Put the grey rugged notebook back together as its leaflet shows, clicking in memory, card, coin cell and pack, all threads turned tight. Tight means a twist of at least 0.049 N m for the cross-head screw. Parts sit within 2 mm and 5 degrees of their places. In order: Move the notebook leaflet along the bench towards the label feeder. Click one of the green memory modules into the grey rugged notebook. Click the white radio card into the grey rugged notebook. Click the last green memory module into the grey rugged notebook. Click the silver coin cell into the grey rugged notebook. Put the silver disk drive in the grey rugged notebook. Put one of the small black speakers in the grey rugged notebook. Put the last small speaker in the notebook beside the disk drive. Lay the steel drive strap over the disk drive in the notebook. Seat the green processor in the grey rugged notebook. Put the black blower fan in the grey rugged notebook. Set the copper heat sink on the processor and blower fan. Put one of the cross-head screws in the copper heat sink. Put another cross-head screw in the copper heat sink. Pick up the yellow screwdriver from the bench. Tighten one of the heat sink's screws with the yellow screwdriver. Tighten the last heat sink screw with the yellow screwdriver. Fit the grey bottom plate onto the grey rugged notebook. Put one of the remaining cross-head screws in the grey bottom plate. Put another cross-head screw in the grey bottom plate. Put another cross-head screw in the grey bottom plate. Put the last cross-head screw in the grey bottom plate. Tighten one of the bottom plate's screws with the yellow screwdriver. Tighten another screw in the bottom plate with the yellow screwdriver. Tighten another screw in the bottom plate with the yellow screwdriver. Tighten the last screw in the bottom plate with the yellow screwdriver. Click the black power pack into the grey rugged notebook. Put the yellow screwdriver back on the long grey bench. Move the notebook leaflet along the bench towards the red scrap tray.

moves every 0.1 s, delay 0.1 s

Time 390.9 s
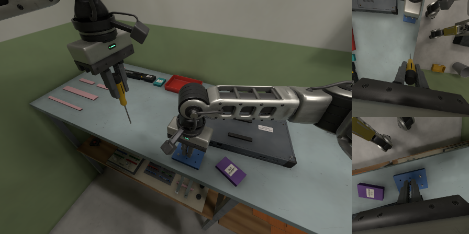C547 R511598308500600500410500544006e582544301 L467551323502600500453501412021e404510290

R513480534500519500500
R516492543499523500500
R516502543500523500500
R511510531500517500500
R506513516501509500500
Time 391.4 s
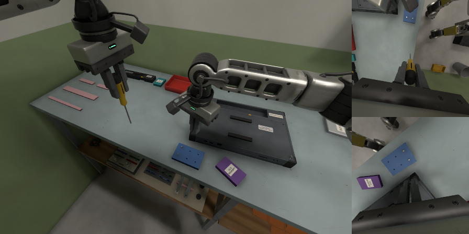C547 R517592325500600499429501570006e585539301 L467551323502600500453501412021e404510290

R502512506501503499500
R501508502
R500504500500500500500
hold
hold
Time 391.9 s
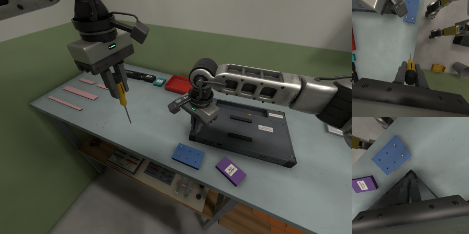C547 R519597330501600499435501576006e585541300 L467551323502600500453501412021e404510290

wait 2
R499501500
R499503499
R498505498
R498507498
R499507499
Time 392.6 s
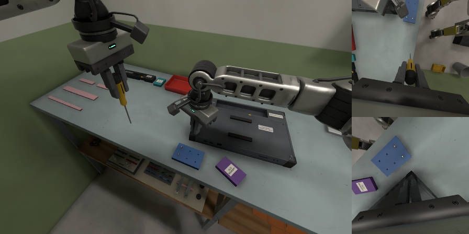C547 R519598329500600499435501576006e584542300 L467551323502600500453501412021e404510290

R500506500
R500507500
R500508500
hold
R501507500
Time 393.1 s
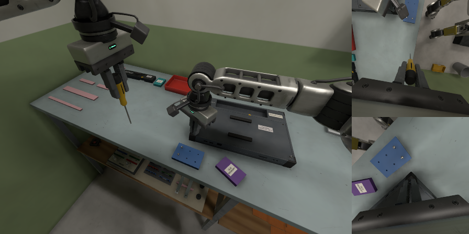C546 R518599329500600500435501576007e584542301 L467551323502600500453501412021e404510290

hold
hold
R501502500e502497500
R501498500
R501497500
R501498500
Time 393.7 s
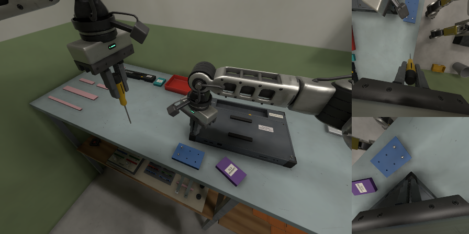C547 R518599329500600499435501576006e584541300 L467551323502600500453500412021e404510290

R501501500
R500503500
R500504500
R500505500
R500506500
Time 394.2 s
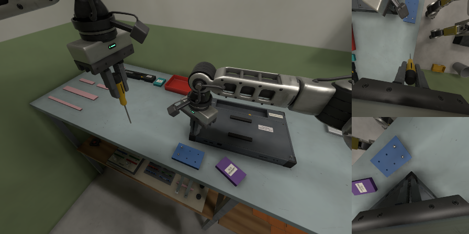C547 R519599329501600499435501576006e584541300 L467551323502600500453501412021e404510290

hold
R500507500
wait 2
R500502500
R500497500
R500492500
R500488500
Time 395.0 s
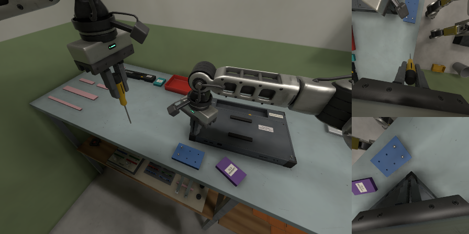C547 R519598329500600499435501576006e584541300 L467551323502600500453500412021e404510290

R501488502
R501490503
R501498502
R500506501
R500509501
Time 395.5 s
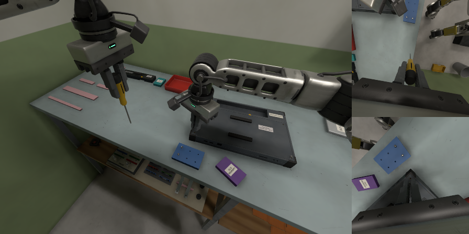C547 R519594330500600499435501576006e585539301 L467551323502600500453501412021e404510290

R500507501
R500504500
hold
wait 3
R500501500
R500503500
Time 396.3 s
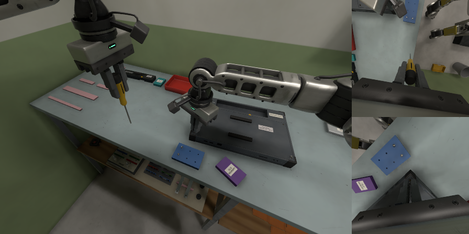C547 R519597330500600499435501576006e584541301 L467551323502600500453501412021e404510290

R500506500
R500507500
R500506500
R500505500
R500506500
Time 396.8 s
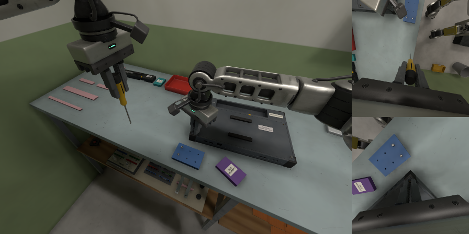C546 R519599330501600499435501576006e584542301 L467551323502600500453501412021e404510290

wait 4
R500504500
R500503500
R500501500
R500499500
R500499499
hold
hold
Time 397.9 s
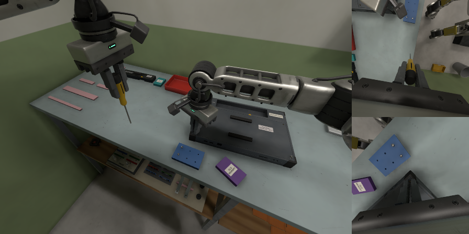C547 R519599330500600499435501576006e584541300 L467551323502600500453500412021e404510290

R499501500
R499502500
R500503500
R500503500
R500503500
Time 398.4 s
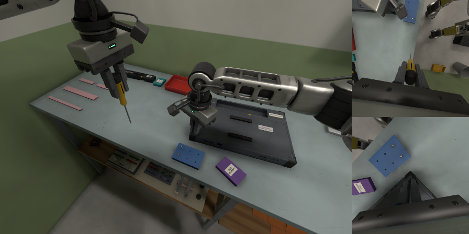C547 R519599330500600499435501576006e584542300 L467551323502600500453501412021e404510290

R500502500
R500502500
hold
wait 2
R500501500500500500510
R500501500500500500507
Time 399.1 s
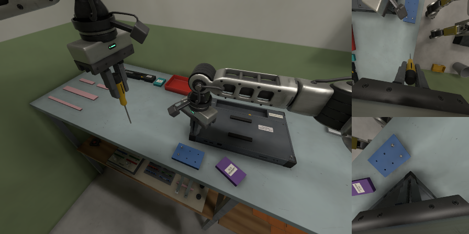C547 R519600330500600499435501576006e584542300 L467551323502600500453501412021e404510290

hold
hold
R500499500
R500494499
R496487496500496500500
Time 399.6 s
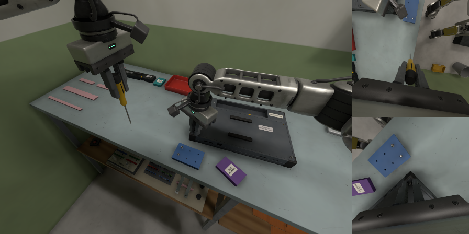C547 R519600330500600499435501576013e584542300 L467551323502600500453501412021e404510290

R490482490500490500500
R483485483500483500506
R477492477500476500500
R477501477500476500500
R483508482500482500500
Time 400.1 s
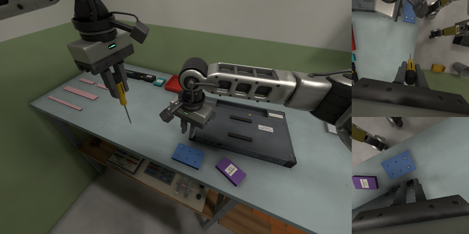C547 R511593322500600500416500554019e581539302 L467551323502600500453501412021e404510290

R490514490500490500500
R496516496500496500500
R499514499
R500509500
R500505500
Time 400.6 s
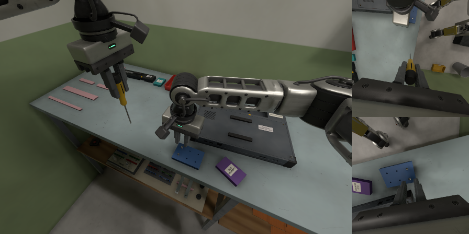C547 R507600318501600500410501543019e577543303 L467551323502600500453501412021e404510290

R500502500
hold
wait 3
R501502500
R501503499
R500506498
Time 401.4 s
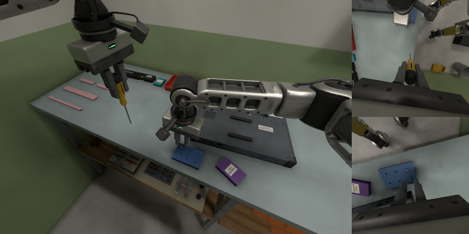C547 R507602318500600500410500543019e577543302 L467551323502600500453501412021e404510290

R500508499
R500508499
R500507500
R500505500
R500503500
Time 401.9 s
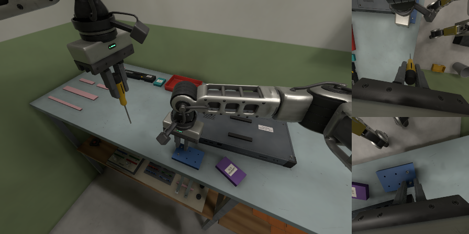C547 R507605317500600500410500543019e577545302 L467551323502600500453501412021e404510290

hold
hold
R500500500500500500481
hold
hold
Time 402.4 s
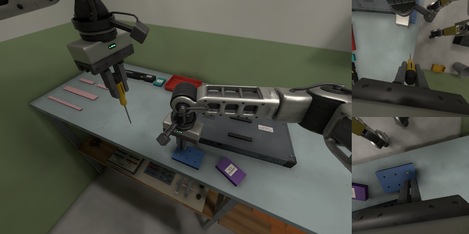C547 R507606317500600500410500543006e577546302 L467551323502600500453501412021e404510290

hold
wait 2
R500494500
R500486500
R503476501
R508470502500502500500
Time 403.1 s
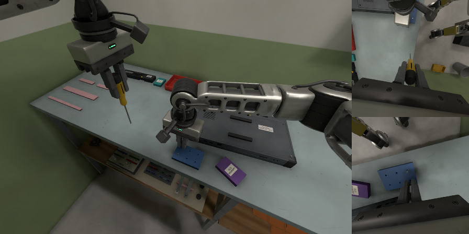C547 R507602317500600500410500543006e577544302 L467551323502600500453501412021e404510290

R521472505500506500500
R536479508500510500500
R552489512499515500500
R563496514499518500500e550491475
R568500515500519500500
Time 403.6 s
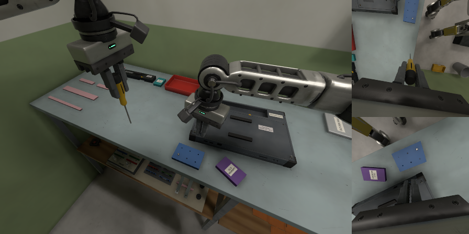C547 R522591321500600500417500555006e591538298 L467551323502600500453501412021e404510290

R569500516500519499500
R569500516500519499500
R569500516500519500500
R569501516500519500500
R569500516500519499500
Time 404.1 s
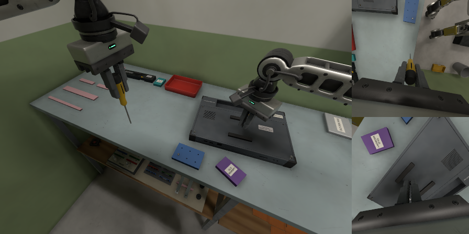C547 R563591330500600500445500583006e613535281 L467551323502600500453501412021e404510290

R568500516500520499500
R567500515500519499500
R560503514500517500500
R549506511500514500500
R532510507500509499500
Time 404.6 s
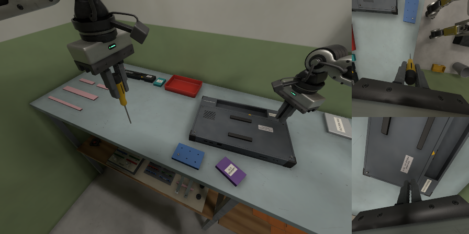C547 R598592338499600499476501597006e621533271 L467551323502600500453501412021e404510290

R516513504500504499500
R505512502
R501508501
R500504500
hold
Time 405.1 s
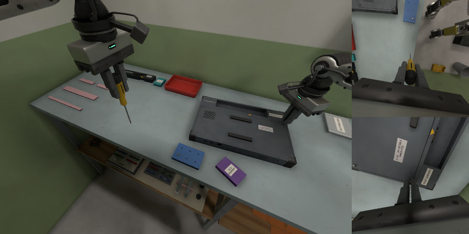C547 R604597339500600499481501598006e621535270 L467551323502600500453501412021e404510290

hold
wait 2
R500501500e500496501
R500503500
R500505500
R500507499
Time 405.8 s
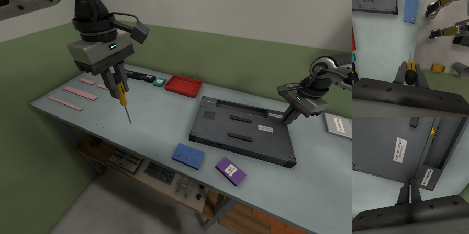C547 R604598339500600499481501598006e621534270 L467552323502600500453501412021e404510290

R500507500
R500506500
hold
R500505500
hold
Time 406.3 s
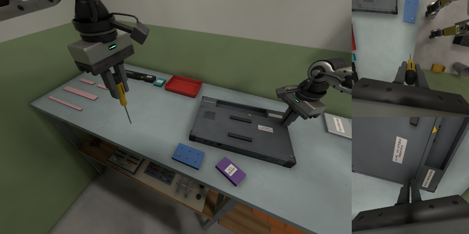C546 R604600340500600499481501598006e621535271 L467552323502600500453501412021e404510290

hold
hold
R500500500
R500494500
R500493500
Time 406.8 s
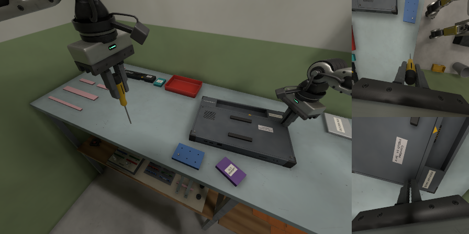C547 R604600339500600499481501598006e621535270 L467552323502600500453501412021e404510290

R500494500501501500500
hold
R500501500
R500506500
R499507500
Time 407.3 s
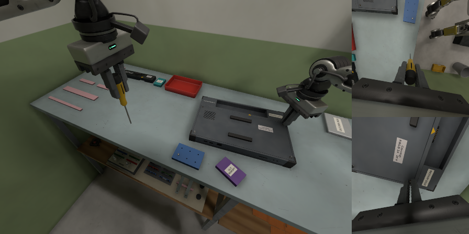C546 R604599339500600500482500598006e621534270 L467552323502600500453501412021e404510290

R500505500
R500502500
hold
hold
hold
R500502500500500500510
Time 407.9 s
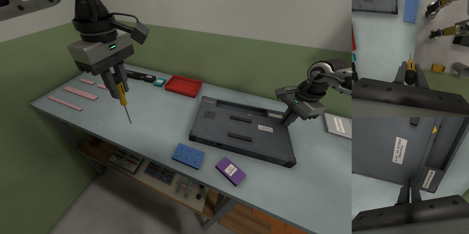C546 R604600339500600499482501598006e621535270 L467552323502600500453501412021e404510290

R500502500500500500507
hold
hold
R500499500
R500494500
R495487498500497500500
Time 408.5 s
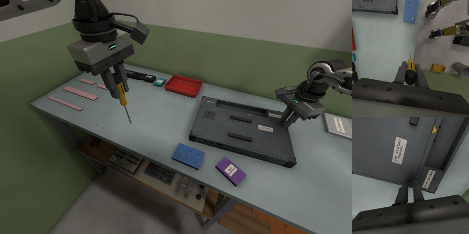C547 R604600339500600500482501598013e621535270 L467552323502600500453501412021e404510290

R486482495500493500500
R471484492500488500506
R456489488500482500500
R445494484500477500500
R440498482500475500500
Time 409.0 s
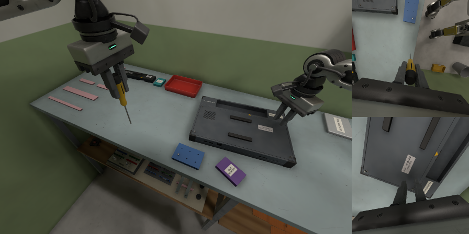C547 R592593336500600500465500594019e621533270 L467552323502600500453500412021e404510290

R438500482499474500500
R436500482499473500500e484502523
R436500482500473501500
R437500481500473501500
R437500481499473500500
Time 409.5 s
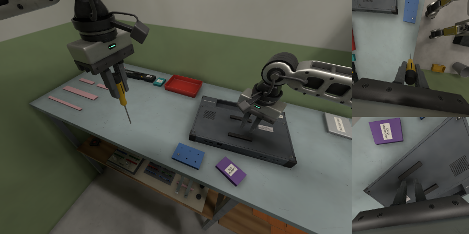C547 R562592327501600500428501570019e614535280 L467551323502600500453500412021e404510290

R437500481499473500500
R436500482500474501500
R437500482500474501500
R440501482500474500500
R445503484500477500500
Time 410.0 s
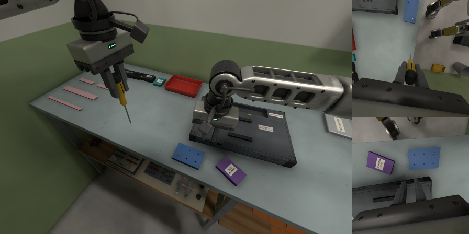C547 R528592317500600500404500527019e594538297 L467551323502600500453500412021e404510290

R456506487500482501500e462502514
R471511491500488501500
R484514496500493501500
R494516498
R499513500
